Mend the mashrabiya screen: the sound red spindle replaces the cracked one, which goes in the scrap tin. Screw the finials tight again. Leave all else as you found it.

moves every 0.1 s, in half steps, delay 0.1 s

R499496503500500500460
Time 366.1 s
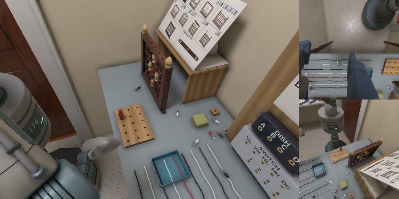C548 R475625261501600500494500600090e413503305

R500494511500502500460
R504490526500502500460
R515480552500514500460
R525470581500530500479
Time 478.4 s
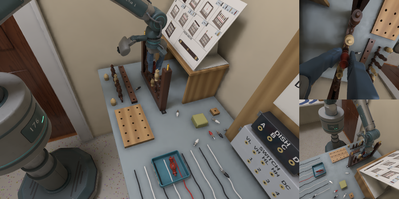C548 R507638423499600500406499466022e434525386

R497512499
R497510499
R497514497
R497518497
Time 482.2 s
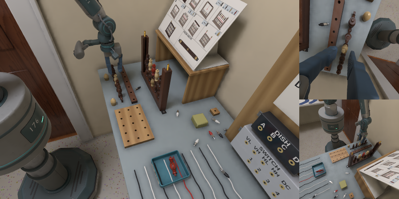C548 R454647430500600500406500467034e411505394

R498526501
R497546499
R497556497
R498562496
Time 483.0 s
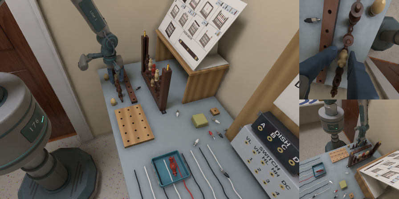C548 R454668430500600500406500467034e420520401

R504524498
R502508499
hold
hold
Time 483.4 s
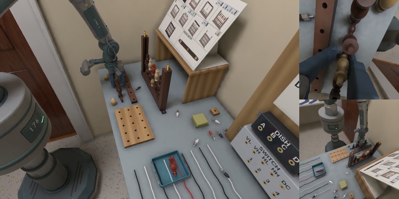C548 R455673430500600500406500467034e422523402

R497498499500498500466
hold
R499498498
hold
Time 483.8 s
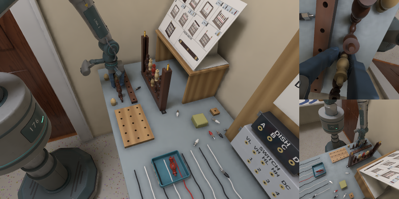C548 R455673430500600500406500466023e422524402

hold
hold
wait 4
R497484499
R497468499
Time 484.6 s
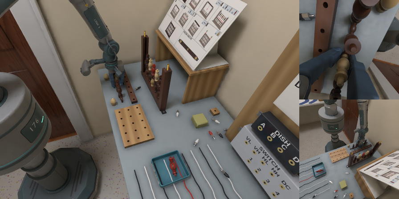C548 R455673430500600500406500466023e422524402

R499444498
R499430498
R499436498
R497456499
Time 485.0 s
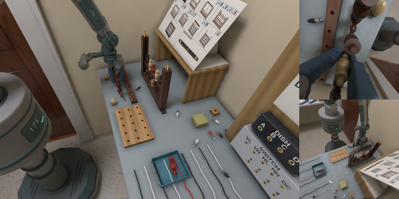C548 R455660430500600500406500466023e417514399

R499478498
hold
hold
hold
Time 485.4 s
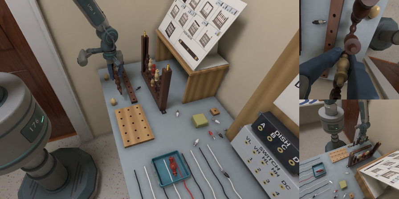C548 R455658430500600500406500466023e416513398

hold
R503486497
R508476494
R520456490
R526442485
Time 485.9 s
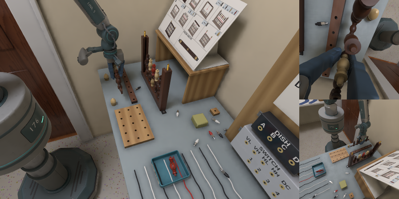C548 R457654429500600500406500466023e416510396

R532432483
R534428482
R535426481
R535426481
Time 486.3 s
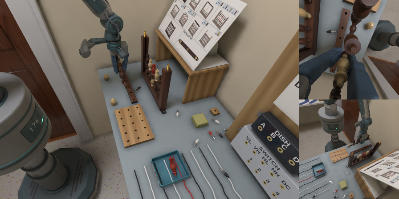C548 R465639426500600500406500466023e413503389

R535428481
R536428483
R535428481
R535426481
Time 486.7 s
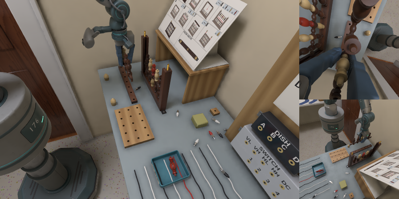C548 R472627423500600500406500466023e412500384

R535428481
R536430483
R546436485
R556444490
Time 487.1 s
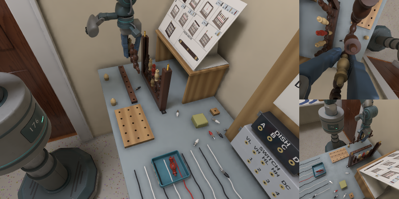C548 R481610419500600500406500466023e411496379

R563462495
R565480499
R551492503
R531496502
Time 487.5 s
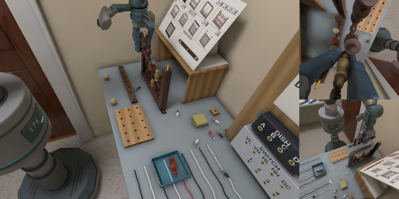C548 R494606419499600500406499466023e417502379

R513496499
R501494497
hold
hold
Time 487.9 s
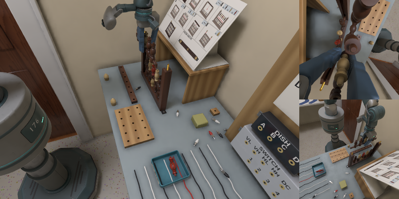C548 R496605419500600500406500466023e418503379

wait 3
R507496501
R520498507
R538500513
R547502515501500497500
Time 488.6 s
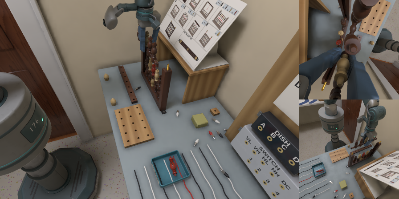C548 R498605420500600500406500466023e420504380

R540506514
R525512509
R510514504
R502514499
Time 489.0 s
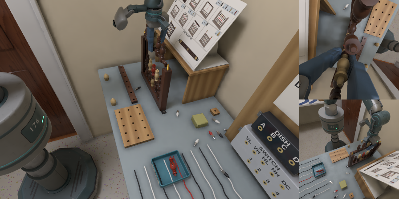C548 R507608424500600500406500466023e426512383

R497512497
R497510497
hold
hold
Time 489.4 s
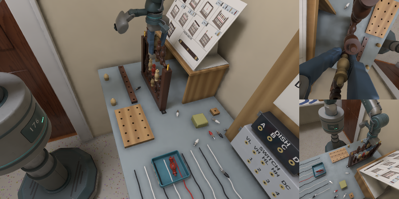C548 R507611424501600500406501466023e427513383

hold
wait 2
R497508499
R497520499
R497538497
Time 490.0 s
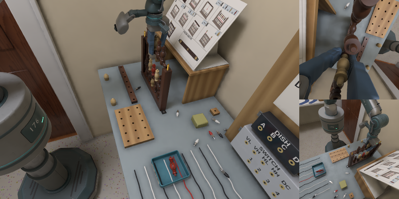C548 R507613424501600500406501466023e427514383

R498550496
R498554496
R499548498
R497532499
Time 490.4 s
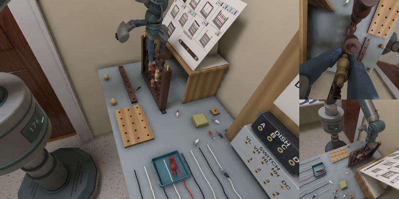C548 R507623424501600500406501466023e430518385

R497520499
R497514497
R498512496
R499504498
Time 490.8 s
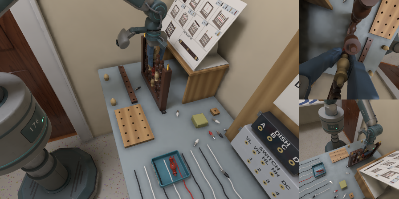C548 R507629424501600500406501466023e431520385

hold
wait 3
R497498497500500500511
hold
hold
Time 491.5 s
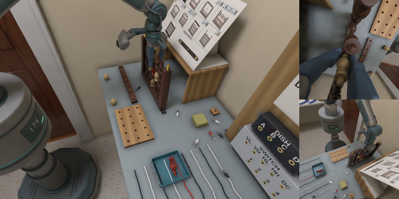C548 R507629424501600500406501466024e431520385

R497494499
R495480498
R492462497
R494432496
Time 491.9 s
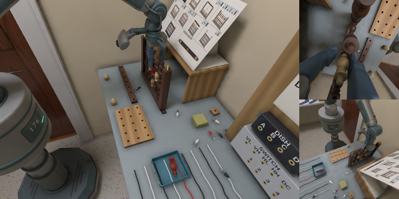C548 R507627424501600500406501466034e430518385

R496410495
R498396496
R493400499
R474428500
